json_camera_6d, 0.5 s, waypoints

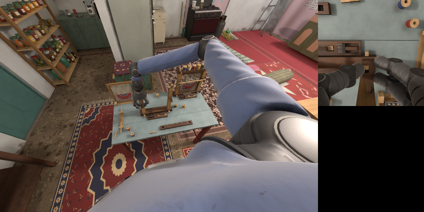R -157 -2 936, -4 58 81, -99 9 -11, 14, tips 0 -22 176, 15 14 178, -15 15 178. Base. Head -23 53. Camera 995, 0 -59 -81
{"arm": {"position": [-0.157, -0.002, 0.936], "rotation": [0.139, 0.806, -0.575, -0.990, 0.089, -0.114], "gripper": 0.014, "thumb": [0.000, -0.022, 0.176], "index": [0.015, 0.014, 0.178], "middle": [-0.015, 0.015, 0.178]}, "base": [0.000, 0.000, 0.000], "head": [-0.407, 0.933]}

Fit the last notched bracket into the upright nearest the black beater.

{"arm": {"position": [-0.160, -0.012, 0.943], "rotation": [0.138, 0.808, -0.572, -0.990, 0.089, -0.113], "gripper": 0.000, "thumb": [0.000, -0.012, 0.172], "index": [0.015, 0.006, 0.175], "middle": [-0.015, 0.006, 0.174]}, "base": [0.000, 0.000, 0.000], "head": [-0.405, 0.933]}
